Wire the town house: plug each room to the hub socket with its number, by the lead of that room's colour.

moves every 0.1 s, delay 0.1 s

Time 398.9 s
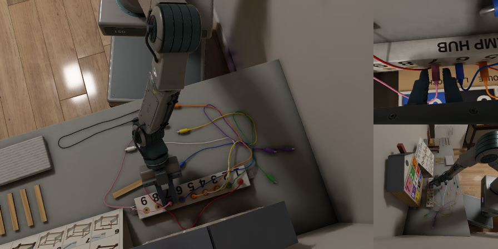C578 R489818259523556420596500528021e495708344

hold
hold
R499498503
R498495507
R495491513501501500500
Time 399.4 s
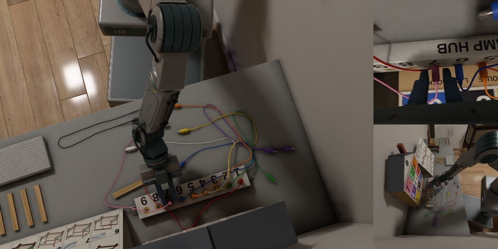C578 R489817261523556420596500528021e495707344

R492489519502502500500
R487486525506505500500
R482486529510510499500
R477487531516517499500
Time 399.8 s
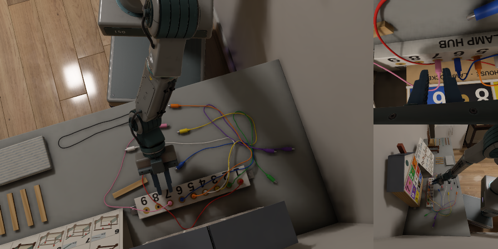C578 R483812272516564425598497518021e493698351

R473489533521522499500
R470490536524527498500
R467491538526531497500
R468492539527533495500
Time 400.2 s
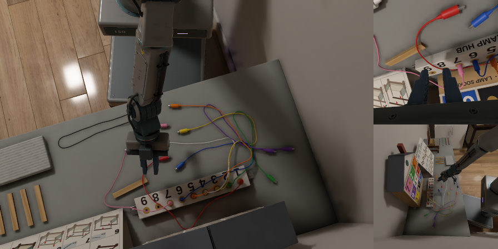C578 R473808284496583444598494484021e485685364

R470491539526534492500e455483515
R473492540525533488500e456489511
R479493541525531484500
R482494539525529480500
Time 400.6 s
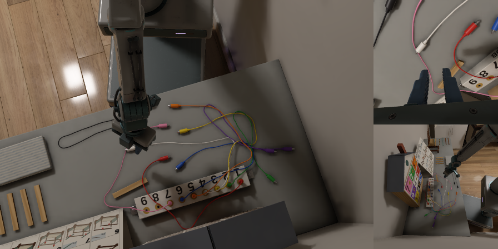C578 R462805301492598480579494439021e468680369

R486494536524528476500
R491495533523525472500
R495496530522523470500
R498501525519519472500
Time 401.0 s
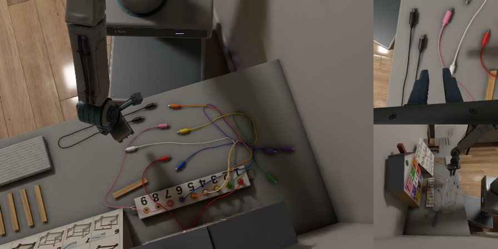C578 R458803315526596509550494413021e451681369

R501507520516515476500
R503511515512511483500
R504514510508507489500
R504513506504503494500
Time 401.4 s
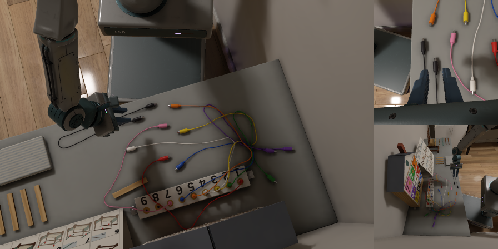C578 R459806322552583518533500406021e440688364

R503511502
hold
R501502500
hold
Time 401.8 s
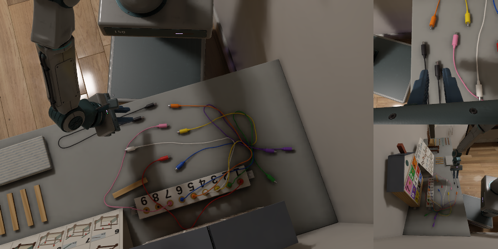C578 R460809322554582519533500406021e439689362

hold
R501505500
R502510501
R504519501
